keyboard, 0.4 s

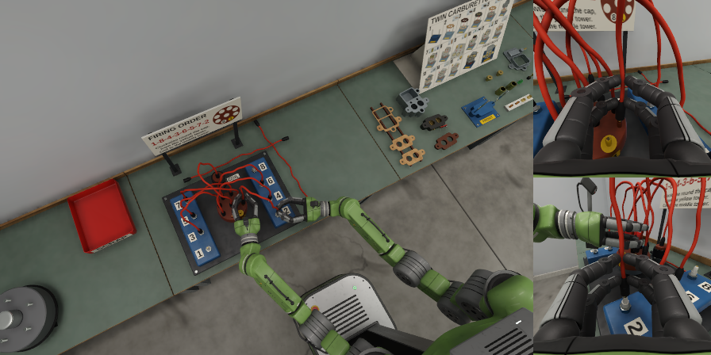R 85 1194 277, -100 9 -3, -3 0 100, 2, tips 18 -9 147, 18 9 148, -18 14 146, -18 -8 146. L -55 1175 319, -16 17 97, 99 0 16, 3, tips 19 10 148, 18 -9 148, -18 -12 146, -18 10 146. Base. Camera 1354, 3 95 32, 100 -3 0

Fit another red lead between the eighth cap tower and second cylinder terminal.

R> d2 f18 w1 x2 L> f17 s2 x3
